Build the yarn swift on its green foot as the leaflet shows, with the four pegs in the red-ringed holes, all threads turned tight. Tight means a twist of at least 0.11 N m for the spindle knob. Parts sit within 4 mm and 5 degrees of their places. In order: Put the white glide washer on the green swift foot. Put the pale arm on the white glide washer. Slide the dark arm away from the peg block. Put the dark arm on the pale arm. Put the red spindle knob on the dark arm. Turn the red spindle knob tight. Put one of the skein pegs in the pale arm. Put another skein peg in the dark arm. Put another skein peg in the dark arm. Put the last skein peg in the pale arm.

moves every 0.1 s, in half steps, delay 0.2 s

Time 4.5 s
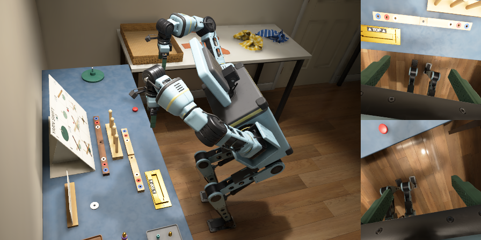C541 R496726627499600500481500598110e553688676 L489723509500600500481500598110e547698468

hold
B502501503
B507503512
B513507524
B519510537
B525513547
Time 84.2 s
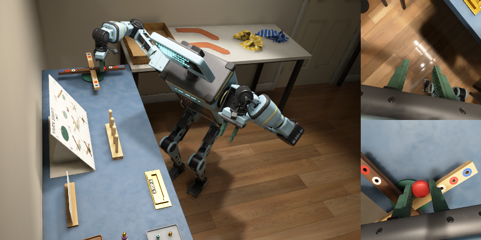C541 R405761656500600500487500401031e451721716 L575741504480594473421500561044e650732512

R454514549501508502500
R471510530501506502500
R488504513
R497500503502500499500
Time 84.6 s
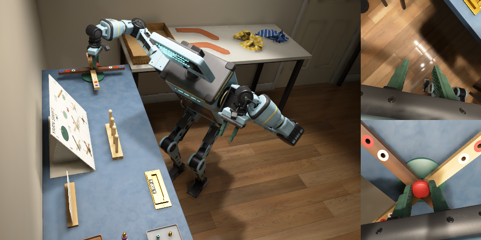C541 R395764667500600499480499402031e453721717 L575741504480594473421500561044e650732512

hold
hold
R487500500
R475500503
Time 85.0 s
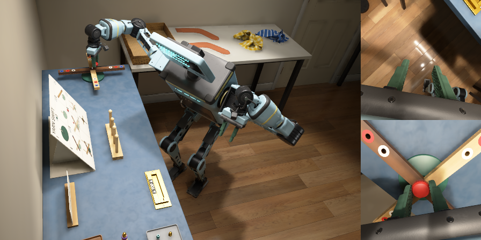C541 R395764668500600500480500402031e452720717 L575741504480594473420500561044e650732512

R473504501
R479508501
R488512502
R496512501500508500500
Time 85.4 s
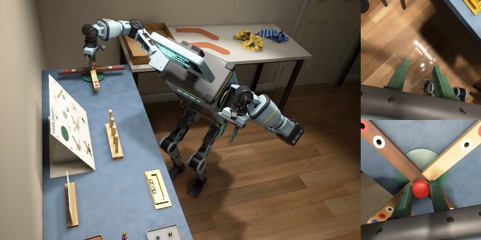C541 R390765668500600500480500402031e449722715 L575741504480594473421500561044e650732512

R500512500500546500500
R500510500501586502500
R500508500501604502500
R500506500500606500500
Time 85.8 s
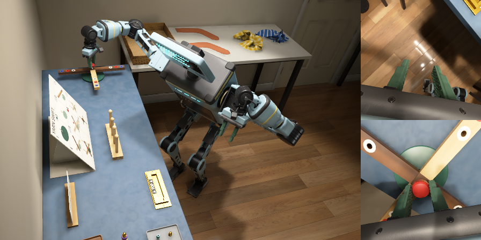C541 R389767668500600500449500414031e450721715 L575741504480594473421500561044e650732512

R500506500500606500500
R500504500500608500500
R500506500500608500500
R500506500501608502500
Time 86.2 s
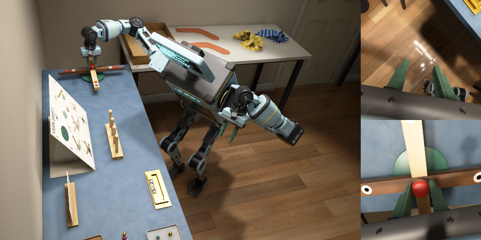C541 R389768668500600500402500478031e451716714 L575741504480594473420500561044e650732512

R500504500500608500500
R500502500500608500500
R500504500501608502500
R500504500500606500500
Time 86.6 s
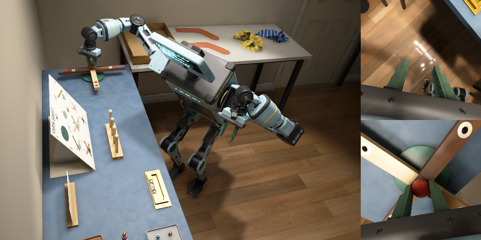C541 R389769668500600500417500556031e452711712 L575741504480594473420500561044e650732512

R500504500502606499500
R501504502502608499500
R501504502502608499500
R501504502502608499500
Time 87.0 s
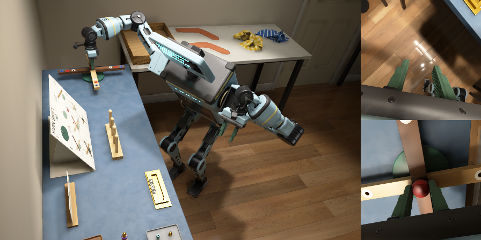C541 R389769668500600499484501599031e454705709 L575741504480594473420500561044e650732512

R501504502502608499500
R503504501502608499500
R503504501504608499500
R503504501504608499500
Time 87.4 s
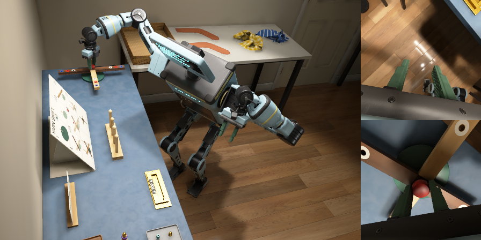C541 R389769668500600499561501579031e455698705 L575741504480594473420500561044e650732512

R503506501504608499500e504458458
R503506501501608497500
R503506501501606497500e501470463
R503506501501598497500e499482475
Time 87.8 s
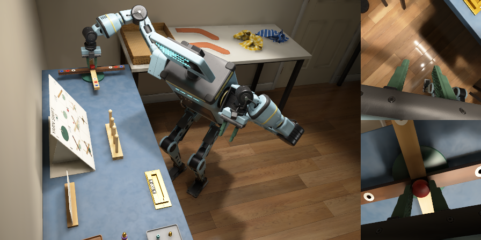C541 R389769668499600499599501510031e457690697 L575741504480594473420500561044e650732512

R503506501501564497500
R503506501501524497500
hold
hold
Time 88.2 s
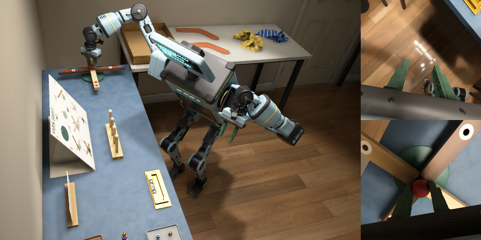C541 R389769668499600499593501462031e457686693 L575741504480594473420500561044e650732512

R500500500500500500500
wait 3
R500500500500500500512
hold
hold
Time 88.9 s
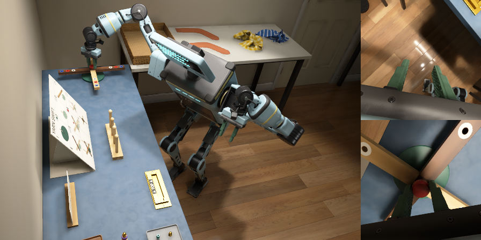C541 R389769668499600499592501462039e457686693 L575741504480594473420500561044e650732512

hold
R500502500501484497500e495516517
R503502501501440497500e490554559
R502504499499402498500
